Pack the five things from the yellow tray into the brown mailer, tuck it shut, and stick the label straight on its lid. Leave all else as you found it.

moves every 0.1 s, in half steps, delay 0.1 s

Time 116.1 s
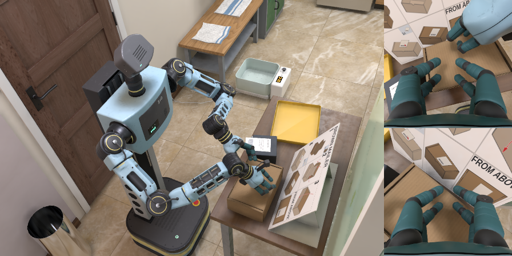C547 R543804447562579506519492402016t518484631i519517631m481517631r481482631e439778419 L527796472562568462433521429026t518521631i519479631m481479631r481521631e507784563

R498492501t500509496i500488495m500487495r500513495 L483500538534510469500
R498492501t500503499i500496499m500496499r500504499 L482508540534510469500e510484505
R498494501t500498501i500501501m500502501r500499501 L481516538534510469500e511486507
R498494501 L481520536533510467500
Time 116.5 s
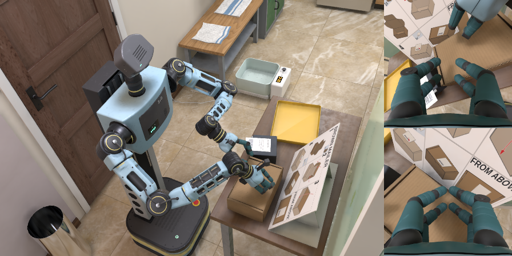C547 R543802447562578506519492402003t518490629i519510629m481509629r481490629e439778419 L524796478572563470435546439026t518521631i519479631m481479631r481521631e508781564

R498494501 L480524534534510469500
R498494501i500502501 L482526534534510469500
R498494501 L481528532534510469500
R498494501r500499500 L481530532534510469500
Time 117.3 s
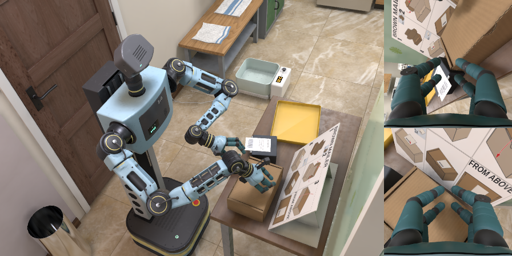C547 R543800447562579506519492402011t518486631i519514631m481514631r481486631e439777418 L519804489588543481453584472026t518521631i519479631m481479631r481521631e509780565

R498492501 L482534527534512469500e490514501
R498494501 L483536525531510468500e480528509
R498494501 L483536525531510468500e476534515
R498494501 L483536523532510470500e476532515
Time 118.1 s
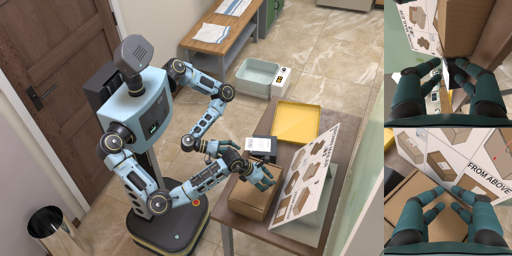C547 R543798447562578506519492402011t518486631i519514631m481514631r481486631e440776418 L515812496596521481479598504026t518521631i519479631m481479631r481521631e505785567

hold
hold
B499504500
B495516502
B490530503
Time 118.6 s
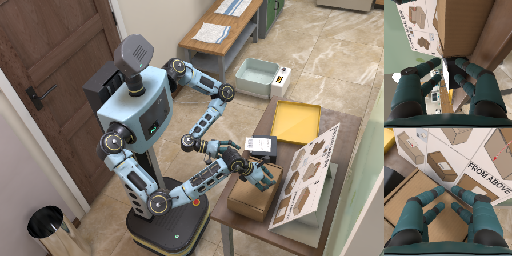C547 R543798447562578506519493402011t518486631i519514631m481514631r481486631e440776419 L515813497596521481479598504026t518521631i519479631m481479631r481521631e505786568

B488537504
B489533503
B493520502
L497502492502500499500
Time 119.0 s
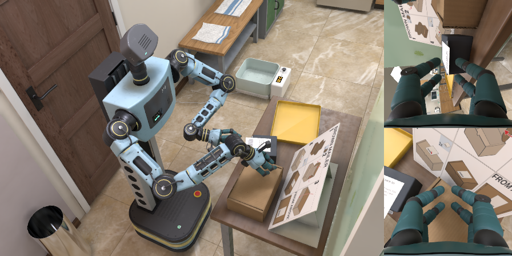C547 R547798465562579506520492402011t518486631i519514631m481514631r481486631e444776433 L518813514596521482479598503026t518521631i519479631m481479631r481521631e507786583

hold
hold
hold
hold
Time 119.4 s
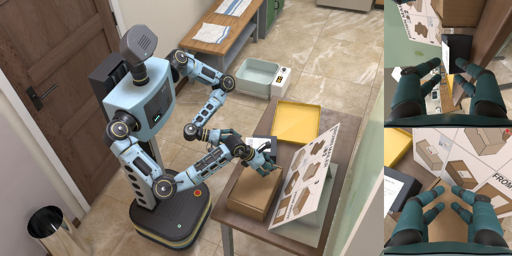C547 R546798464562578507520493402011t518486631i519514631m481514631r481486631e444776435 L518813513596521482479598504026t518521631i519479631m481479631r481521631e508786584

hold
hold
hold
hold
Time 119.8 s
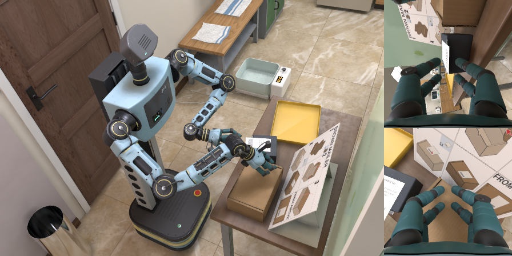C547 R546798465562578507520492402011t518486631i519514631m481514631r481486631e444776435 L518813513596521482479598504026t518521631i519479631m481479631r481521631e508786584

hold
L500500500e494506506
hold
hold
hold
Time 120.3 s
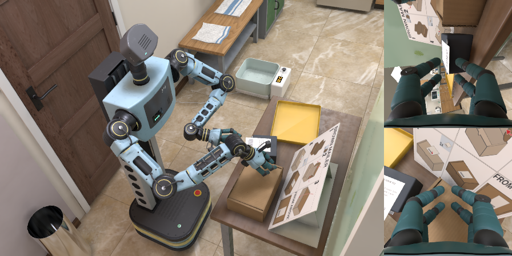C547 R546798465562578507520492402011t518486631i519514631m481514631r481486631e444776435 L518813513596521482479598504026t518521631i519479631m481479631r481521631e507786585

hold
L520506497e497502511
L542510492e494506521
L556514490e490508527
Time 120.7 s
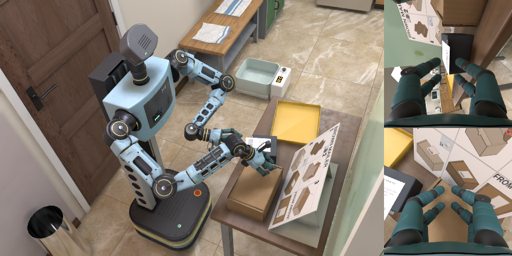C547 R546798465562578507520492402011t518486631i519514631m481514631r481486631e444776435 L520813513596521482479598504026t518521631i519479631m481479631r481521631e507786586

L554512490e487508525
L537510496
L518506498
hold
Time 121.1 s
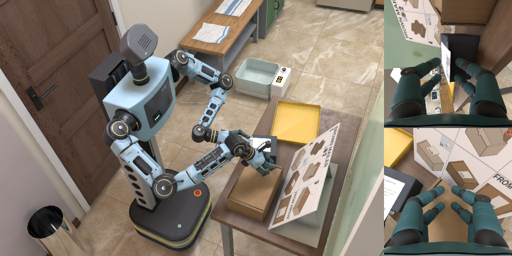C547 R546798465562578507520492402011t518486631i519514631m481514631r481486631e444776435 L528815512596521483479598504026t518521631i519479631m481479631r481521631e505788590

hold
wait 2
Lt500496500i500505500m500505500r500496500
hold
Lt500496500i500505500m500505500r500496500
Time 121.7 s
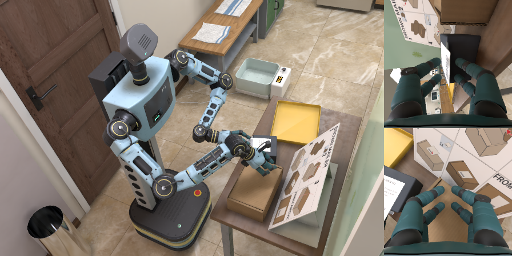C547 R546798465562578506520492402011t518486631i519514631m481514631r481486631e444776435 L529815512596521482479598504024t518520631i519480631m481480631r481520631e505788590

Lt500496500i500505500m500505500r500496500
Lt500496500i500505500m500505500r500496500
Lt500496500i500505500m500505500r500496500
Lt500496500i500505500m500505500r500496500
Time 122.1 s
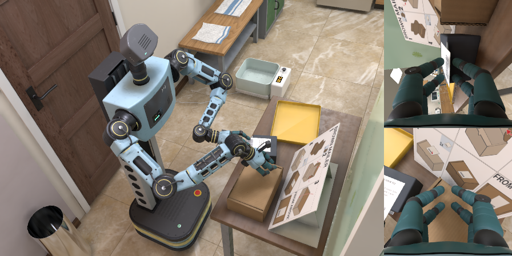C547 R546798465562578506520492402011t518486631i519514631m481514631r481486631e444776435 L529815512596521482479598504011t518514631i519487631m481487631r481515631e505788590

Lt500496500i500505500m500505500r500496500
Lt500496500i500505500m500505500r500496500
Lt500496500i500505500m500505500r500496500
Lt500496500i500504500m500504500r500496500
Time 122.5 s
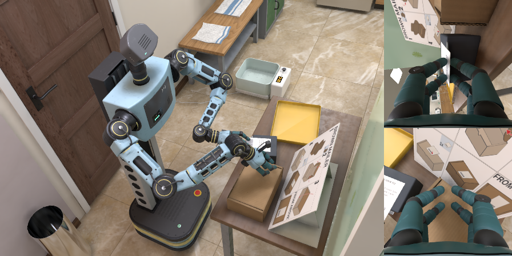C547 R546798465562578506520492402011t518486631i519514631m481514631r481486631e444776435 L529815512596521482479598504002t518510631i519492631m481492631r481511631e505788590

Lt500496500i500501500m500501500r500496500
Lt500499500i500503499m500502499r500499500
Lt500490495i500519490m500518491r500484492
Lt500480488i500533478m500532478r500471481
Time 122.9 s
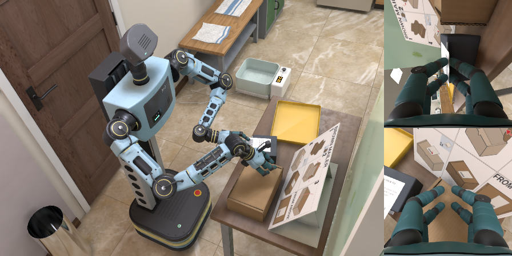C547 R546798465562578506520492402011t518486631i519514631m481514631r481486631e444776435 L528815512596521482479598504000t518508631i519493632m481493631r481508631e505788590

Lt500474482i500539467m500539468r500464471
L496496501i500538468
L494488502i500537469m500537470
L491480503500500500500m500536470
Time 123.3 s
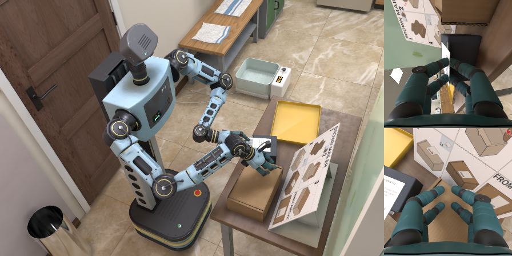C547 R546798465562579507520492402011t518486631i519514631m481514631r481486631e444776435 L529814512596521482479598504000t518506630i519496631m481496630r481506630e505787590

L488470502
L486460503t501477484e494506506
L488452502e489512510
L486448503e483516512
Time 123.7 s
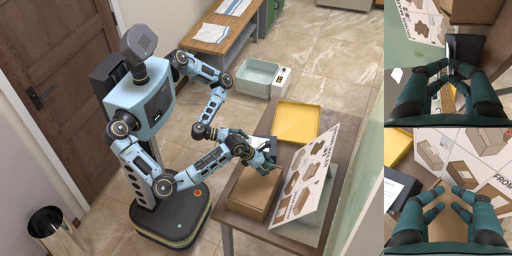C547 R546798465562578506520492402011t518486631i519514631m481514631r481486631e444776435 L527810512596521482479598504000t518506629i519496631m481496630r481506630e505787590

L485442505e482516508
L487452504e485514505
L491470503
hold
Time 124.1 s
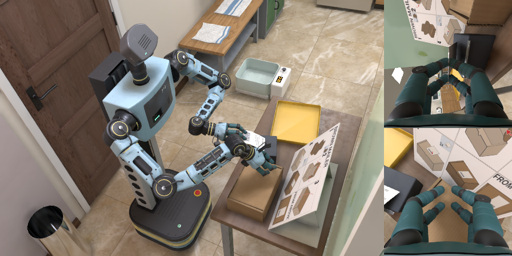C547 R546798465562578507520492402011t518486631i519514631m481514631r481486631e444776435 L525801512596522482479598504000t519506629i519496630m481496630r481506630e502790592

hold
L498500501
hold
R496502495500498500500 L498498494
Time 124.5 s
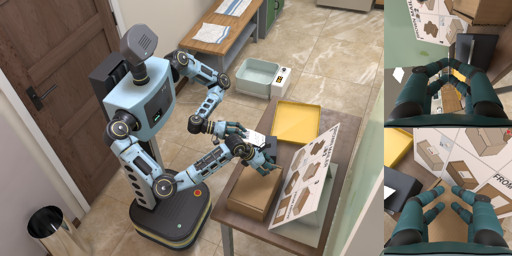C547 R546798465562579507520492402011t518486631i519514631m481514631r481486631e444776435 L525799512596521482479598504000t519506629i519496630m481496630r481506630e502790592

R486504471504486499500 L503482465501506504500e490512478
R475504439506472498500 L506466430503512509500e494514451
R466504417507460496500 L509456400504518513500e501508428
R462504405509456495500 L509454383507520515500t500477485m500537469e508498411
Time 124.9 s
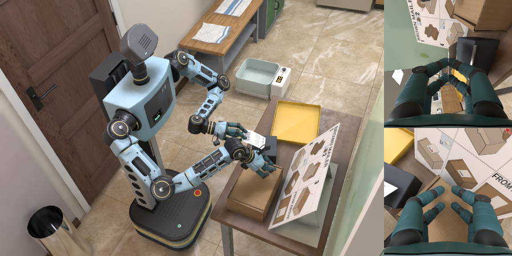C547 R545798461561578512526494404011t518486631i519514631m481514631r481486631e441776432 L526797508595523480477597505000t519506629i519496630m481496630r481506630e501792589

R465504406509456495500 L509460375506522517500e510490404
R465504408509456495500 L507468371506524517500e508484403
R466504412509458495500 L506478367506526519500e504480404
R468504416509460497500 L506488365506526519500e498476406
